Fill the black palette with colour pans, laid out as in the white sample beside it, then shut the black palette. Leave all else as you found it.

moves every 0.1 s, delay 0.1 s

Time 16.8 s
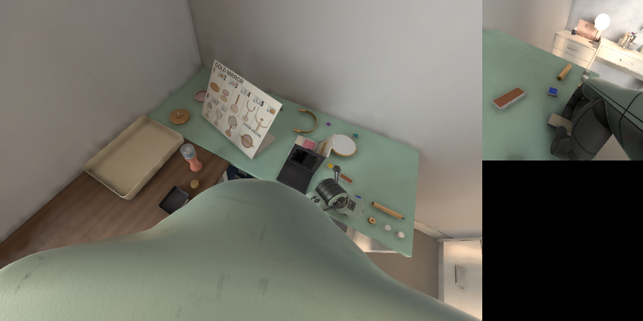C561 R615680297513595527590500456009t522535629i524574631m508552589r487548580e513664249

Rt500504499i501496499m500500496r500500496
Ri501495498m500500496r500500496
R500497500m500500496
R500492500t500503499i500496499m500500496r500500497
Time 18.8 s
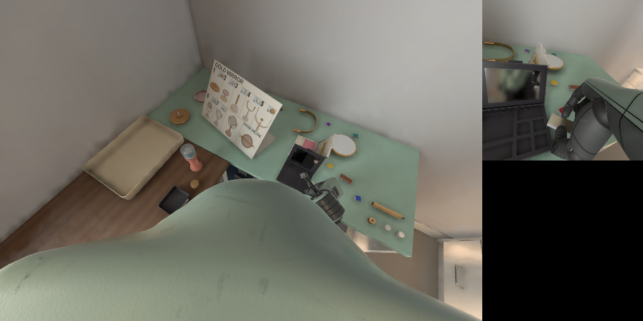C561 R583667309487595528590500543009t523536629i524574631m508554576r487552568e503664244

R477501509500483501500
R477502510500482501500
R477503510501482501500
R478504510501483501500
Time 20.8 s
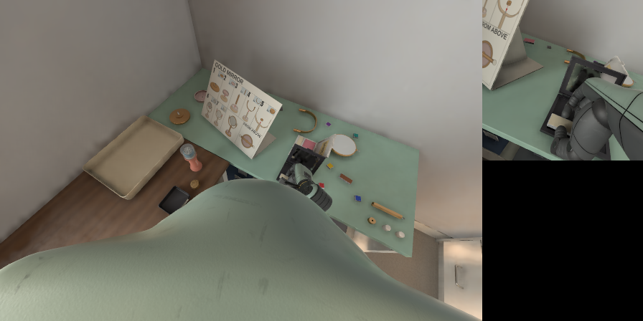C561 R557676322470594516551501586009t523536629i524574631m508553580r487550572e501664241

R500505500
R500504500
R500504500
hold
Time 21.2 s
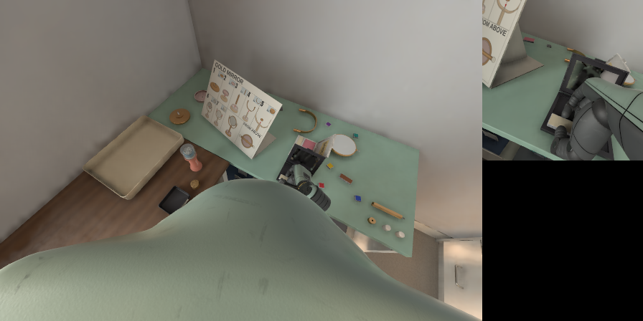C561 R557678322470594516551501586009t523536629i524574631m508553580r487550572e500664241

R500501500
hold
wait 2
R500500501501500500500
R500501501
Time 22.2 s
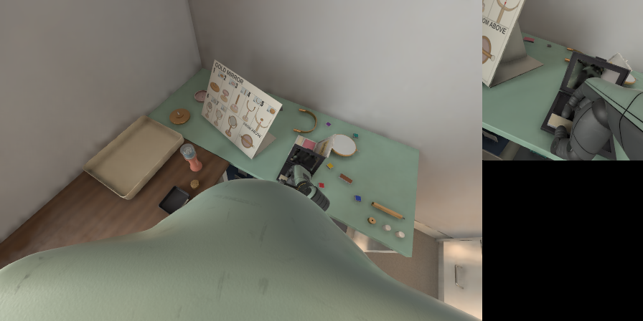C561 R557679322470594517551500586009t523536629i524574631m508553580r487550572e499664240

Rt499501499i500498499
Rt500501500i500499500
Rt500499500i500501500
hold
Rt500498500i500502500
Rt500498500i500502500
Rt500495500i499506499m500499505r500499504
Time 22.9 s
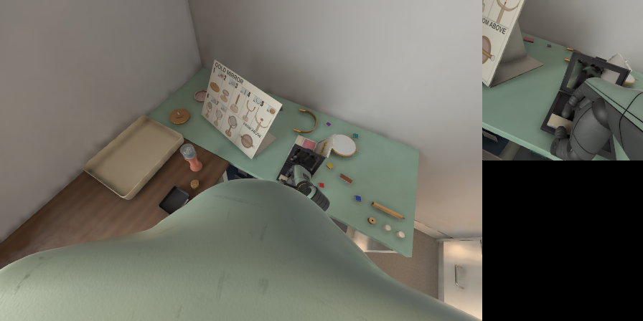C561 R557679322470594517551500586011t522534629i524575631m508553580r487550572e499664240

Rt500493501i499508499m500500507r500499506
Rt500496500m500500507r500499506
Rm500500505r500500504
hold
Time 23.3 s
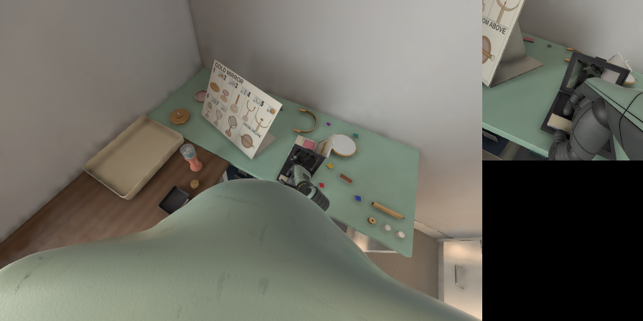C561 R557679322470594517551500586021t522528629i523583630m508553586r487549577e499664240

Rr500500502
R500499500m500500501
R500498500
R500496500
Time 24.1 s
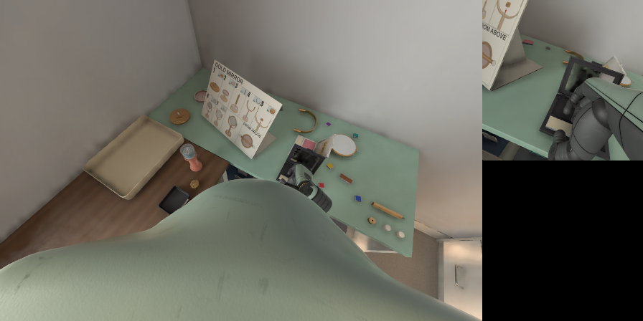C561 R558674320471594518552500585021t522528629i523584630m508552590r487549580e500664241

R518483469501508500500
R531486476500509500500
R542490489500509500500
R547495503499510500500
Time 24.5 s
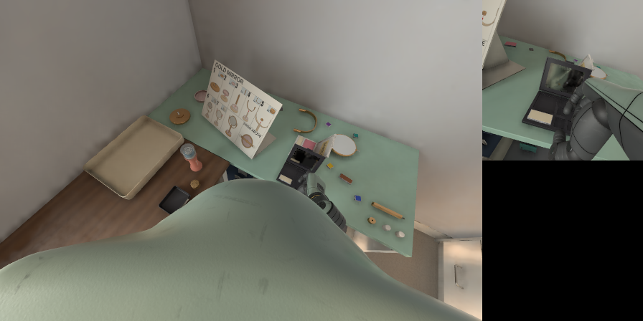C561 R568667310474594524563498578021t522528629i523584630m508552590r487549580e499664243

R546499516499510500500
R543502524499510499500
R542505529499510498500
R540507530499510498500
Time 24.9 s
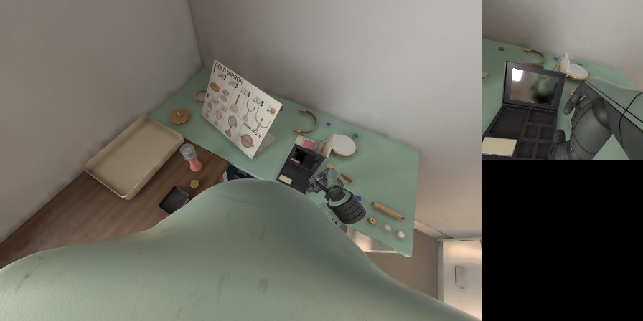C561 R588667317477594526574499567021t522528629i523584630m508552590r487549580e515664249

R540508530499510499500
R538508527499510499500
R534508522498509498500
R527507517499507498500
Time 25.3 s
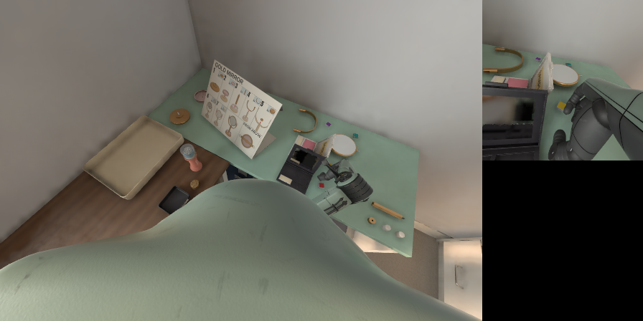C561 R605671329481595527583501556021t522528629i523584630m508552590r487549580e527662257

R521506512499504499500
R514504507
R506501503500501499500
hold
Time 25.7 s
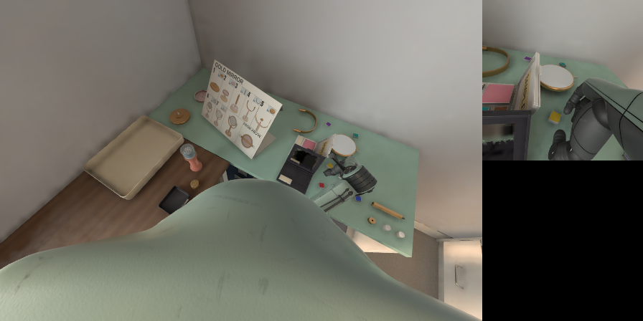C561 R613673334483595526585501552021t522528629i523584630m508552590r487549580e533660261

hold
hold
R503504507t500502500i500499500
R505508514t500501500
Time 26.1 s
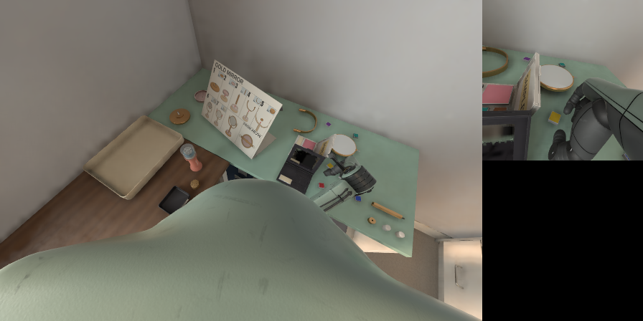C561 R613673334484595526586500552021t522528629i523584630m508552590r487549580e533660261

R505510515t500503499i500497499m500500499r500500498
R504510513t500501500i500499500m499500500r500499500
R502510507r500499500
R501509503t500502500i500498500m500500499r500500499
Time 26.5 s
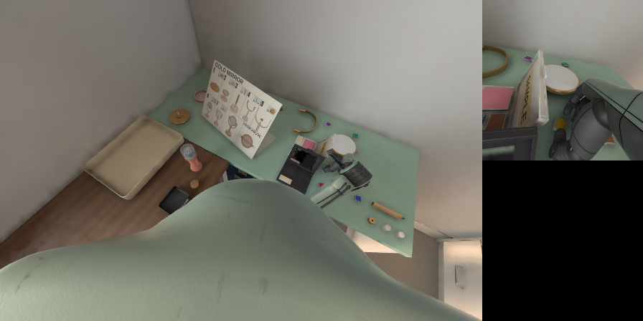C561 R615678340483595526586501552018t522531629i523582630m508552589r487548579e535659263

R500506501t500501500i500498500m501500500r500501500
hold
Rm500500501r500500501
hold
Rt500501500i500499501
Rt500504500i501496501
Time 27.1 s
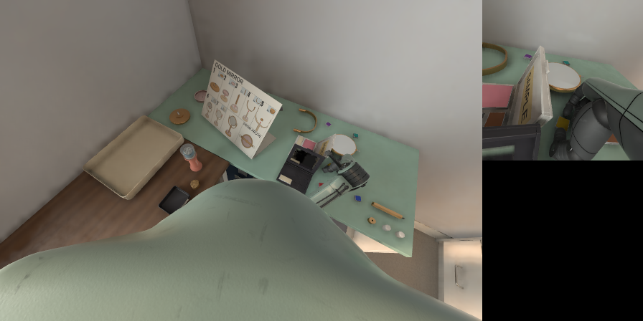C561 R615680341484595526586500552016t522532629i523580630m508552589r487548580e534660263

Rt500505500i501495500
Ri501495500
Ri500495500
Rt499500500i500499500
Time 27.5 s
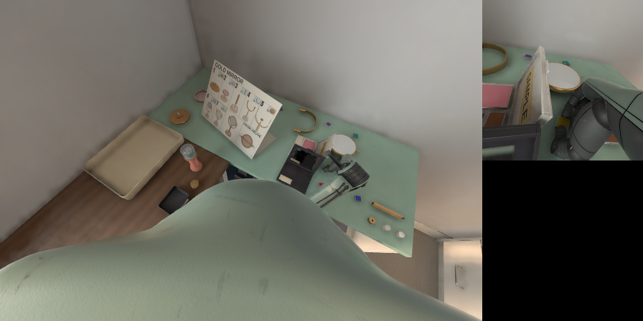C561 R615680341484595526586500552009t522536629i524575631m508552589r487548580e534660263

Rt500499499i500498499m500500499
Rt500501498i500497498m500500497r500500497
Rm500500496r500500496
Rt501504499i501496499m500500496
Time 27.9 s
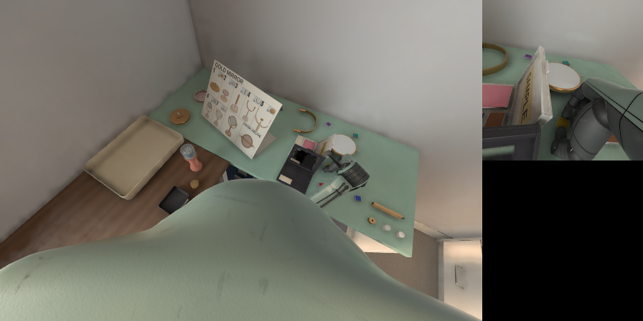C561 R615680341484595526586500552009t522535628i524574630m508552588r487548578e534660263

Rt501505498i501495498m500500496r500500496
Rm500500496
Rt500506498i501494498m500500496r500500497
R500499500t500503499i501496499m500500496r500501497
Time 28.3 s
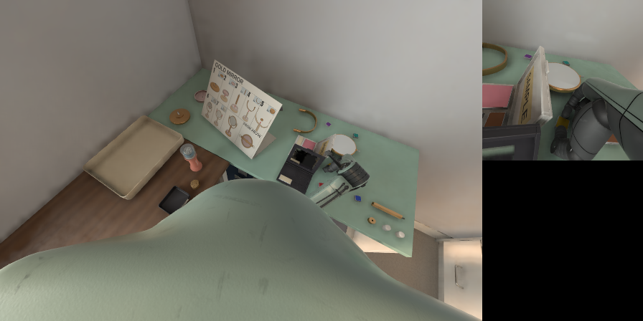C561 R615680341484595526586500552009t523536629i524574631m508553582r487548574e534660263

R500495500i500497499
R499490498500499499500m500501499r500501498
R491488490499496498500r500501500
R481489480497493497500m500500501
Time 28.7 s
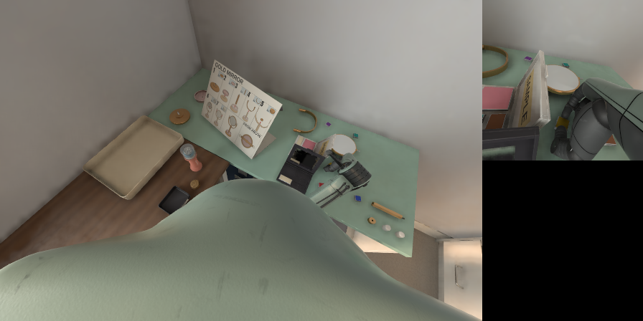C561 R614677340485595526585499553009t523536629i524574631m508553579r487550571e534660263

R473489473497489497500i501496498
R468489468497487497500
R464490466498486498500t500504498i501495498m500500499r500500499
R461492466499485500500t500505498m500501497r500501498
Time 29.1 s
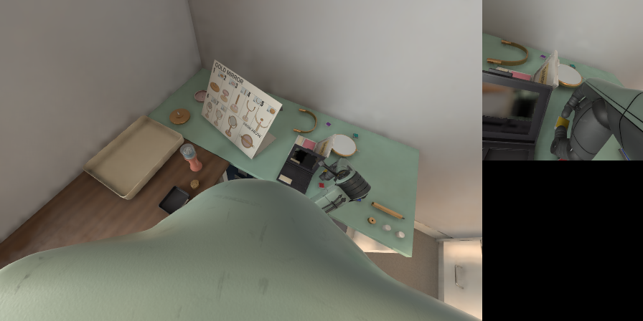C561 R602672327486597520575497566009t523536629i524574631m508553580r487550571e527662257

R459494467499484502500i501494498r500501497
R458497471500485503500t500506497i501494497m500501497
R460504481501486504500
R463509491501488505500
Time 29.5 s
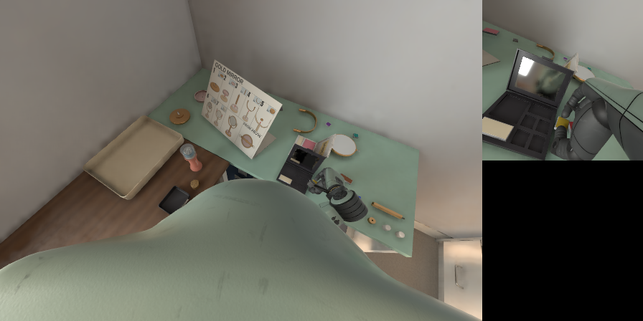C561 R582671313480597516557498582009t522536629i524574631m508554576r487551568e514664249

R470510497501492505500r500501499
R479510499501496505500
R489506499t500505498
Rt500503498i500496498
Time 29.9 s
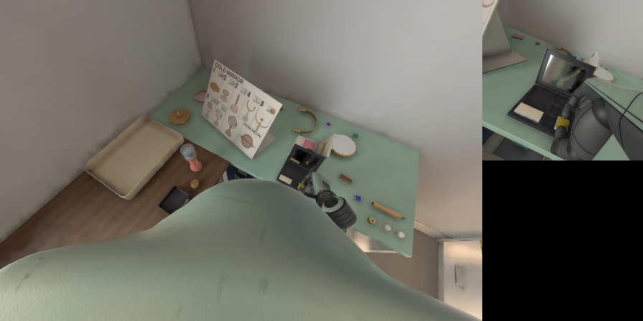C561 R573674312474595516551499586009t522536629i524574631m508554576r487552567e508664246

Rt500503499m500499502r500499502
Rm500499503r500498503
R500500501m500499503
R496501506m500500502r500499502
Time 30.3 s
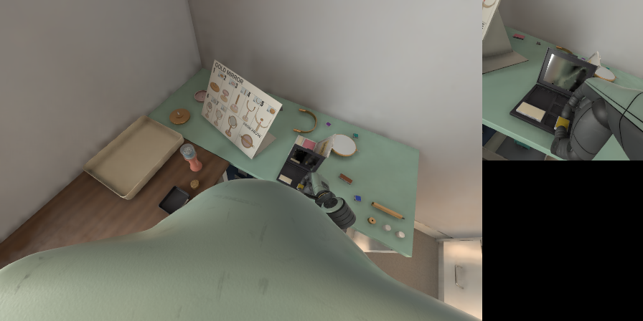C561 R572674312473595516551500586009t522535629i524574631m508553578r487551570e507664246

R492502510500500501500
R491502510
R493502508500501501500
R496504504
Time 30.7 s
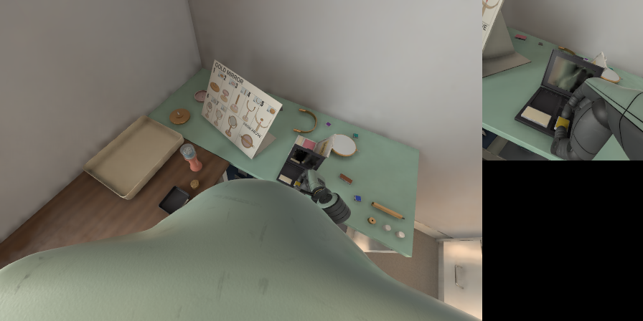C561 R569675315472595516551501586009t522535629i524574631m508553580r487550571e507664246

R499505501
R500505500
R500504500
R500504500
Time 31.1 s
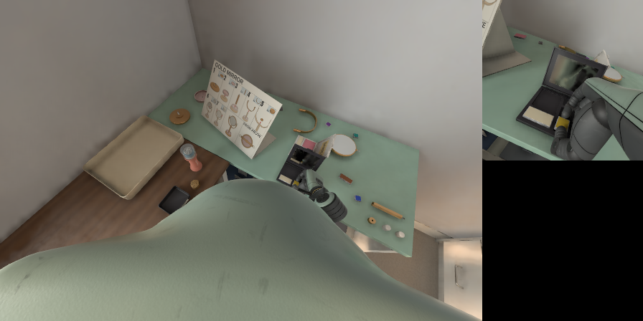C561 R569677316472595516551501586009t522535629i524574631m508553580r487550571e505664245

R500504500
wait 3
Rt500501499i500498499
Rt499500500i500499500
Rt500499500i500501500
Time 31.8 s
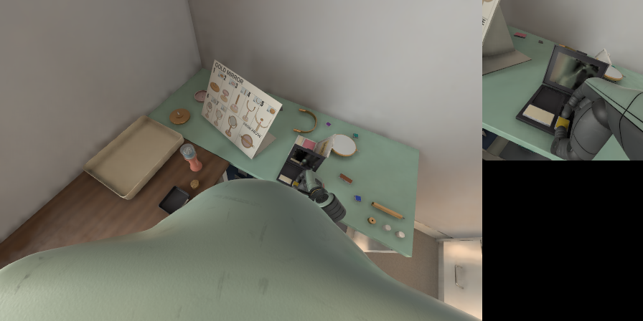C561 R569678316472595516551501586009t522535629i524574631m508553580r487550571e504664245

hold
Rt501498500i500502500
Rt500496500i499506500m500499504r500499504
Rt500493501i499509499m500499506r500499506
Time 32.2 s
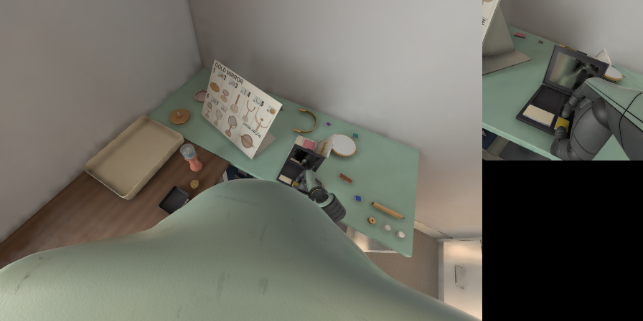C561 R569678316472595516551501586011t522534629i524575631m508553580r487550571e504664245

Rt500495500m500500507r500499506
Rm500500506r500499505
Rt500500499i500501500
R500499500
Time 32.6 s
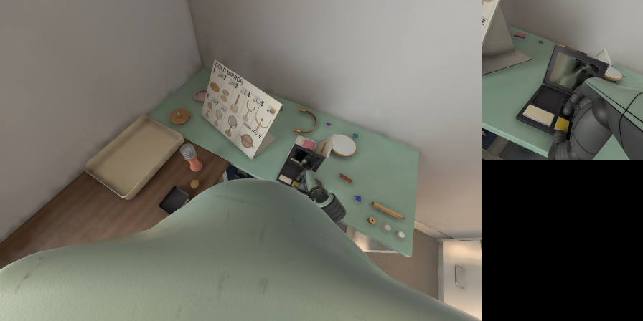C561 R569678316472595516551501586021t522528629i523584630m508552587r487549578e504664245

hold
R500496500
R500491500m500500501
R496488505502499499500
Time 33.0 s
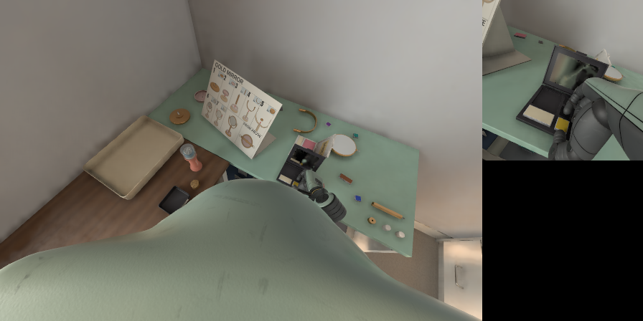C561 R569677316472595516551501586021t522528629i523584630m508552589r487548579e505664245

R489487514506499499500
R480487522508498499500
R471487527509497499500
R466489530509496499500
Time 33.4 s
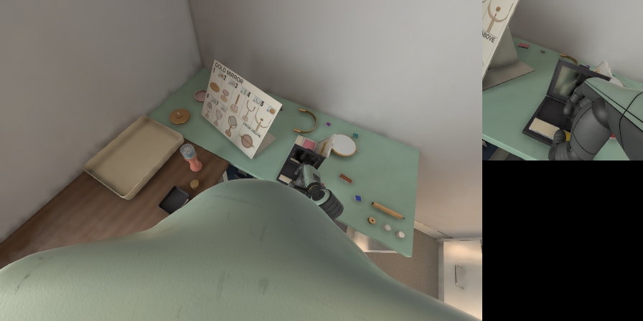C561 R562671324473594523549492587021t522528629i523584630m508552590r487548579e502664243

R464490532509496499500
R465492535508496500500
R468493539507496500500
R475495543507496500500
